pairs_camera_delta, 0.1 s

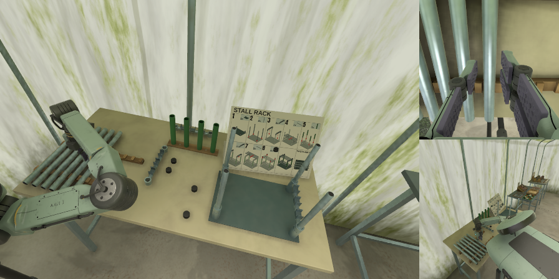R -512 80 864, -9 71 70, 98 20 -9, 31. Base. Camera 781, 9 -71 -70

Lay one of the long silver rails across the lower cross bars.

position x=-1 y=+12 z=+12 rotation rx=+0.1 ry=-0.2 rz=+0.1
